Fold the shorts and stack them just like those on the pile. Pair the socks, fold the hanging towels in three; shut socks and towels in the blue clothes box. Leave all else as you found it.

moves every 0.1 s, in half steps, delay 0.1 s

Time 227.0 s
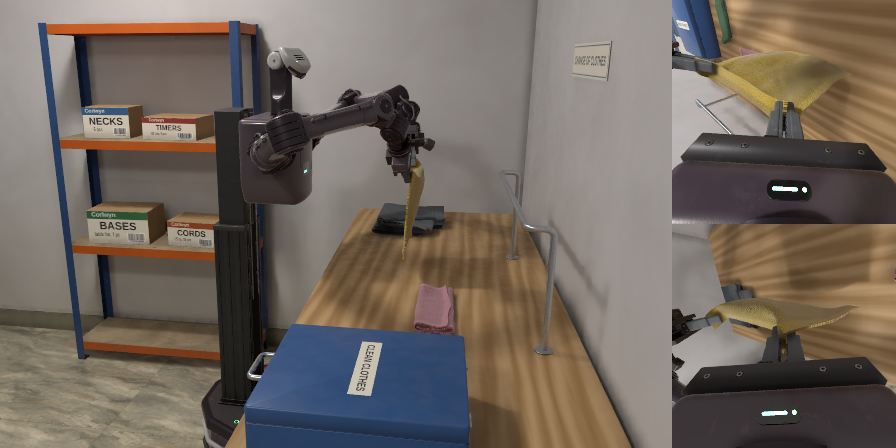C515 R553591706525576560487564425008e469546625 L563590756502576435514564576003e513545861

hold
hold
hold
hold
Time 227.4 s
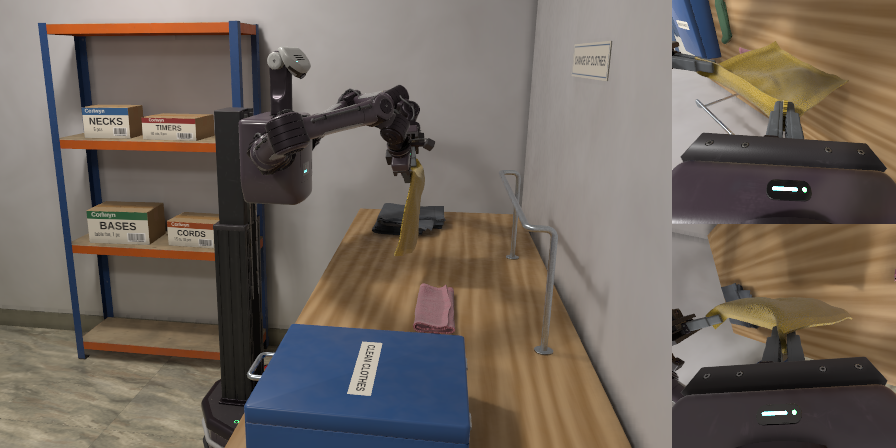C515 R553591706525576560487564425008e469546625 L563590756502576435514564576003e513545861

hold
hold
hold
hold
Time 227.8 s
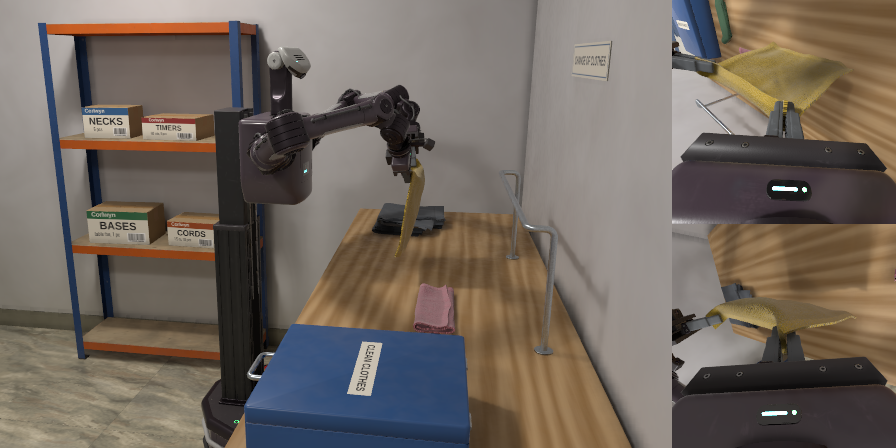C515 R553591706525576560487564425008e469546625 L563590756502576435514564576003e513545861

hold
hold
hold
hold
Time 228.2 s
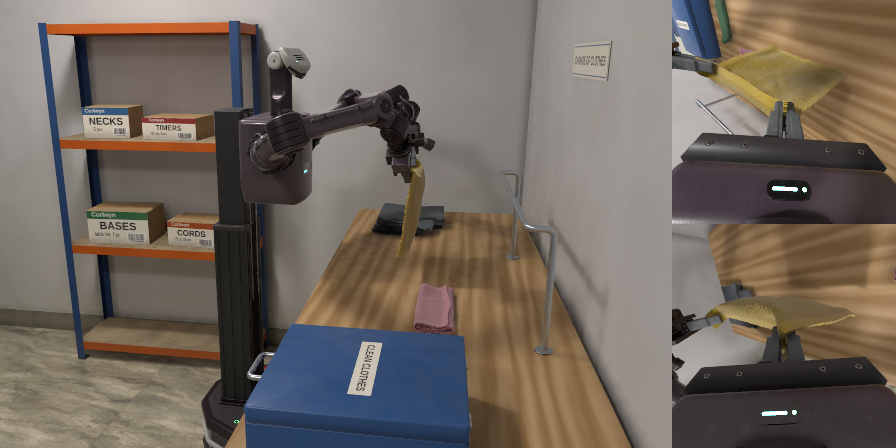C515 R553591706525576560487564425008e469546625 L563590756502576435514564576003e513545861

hold
hold
hold
hold
